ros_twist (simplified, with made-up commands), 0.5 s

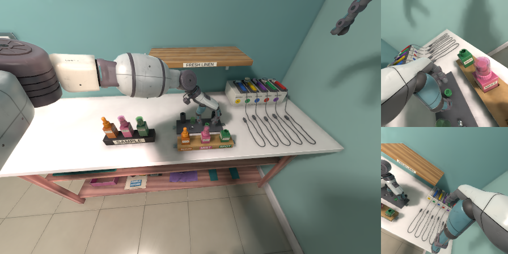R 556 -464 464, 0 0 -100, 100 0 0, 119, tips 21 -14 152, 30 130 154, 6 130 155. L 726 -147 52, 0 0 -100, 0 100 0, 50, tips 21 -23 153, 33 -92 155, 9 -93 154. Base. Head -5 45. Camera 227 -8 518, 70 -7 -71, -10 -100 0

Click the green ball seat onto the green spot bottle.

right_twist: {linear: {x: 0.000, y: 0.000, z: 0.000}, angular: {x: 0.00, y: 0.00, z: 0.00}}
right_gripper: {position: 0.119}
right_thumb: {thumb_x: 0.000, thumb_y: 0.000, thumb_z: 0.000}
right_index: {index_x: 0.000, index_y: 0.000, index_z: 0.000}
right_middle: {middle_x: 0.000, middle_y: 0.000, middle_z: 0.000}
left_twist: {linear: {x: 0.000, y: -0.003, z: -0.024}, angular: {x: 0.00, y: 0.00, z: 0.00}}
left_gripper: {position: 0.035}
left_thumb: {thumb_x: 0.000, thumb_y: -0.018, thumb_z: 0.000}
left_index: {index_x: 0.000, index_y: 0.019, index_z: 0.000}
left_middle: {middle_x: 0.000, middle_y: 0.017, middle_z: 0.000}
cmd_vel: {linear: {x: 0.000, y: 0.000}, angular: {z: 0.000}}
head: {pan: 0.00, tilt: 0.00}
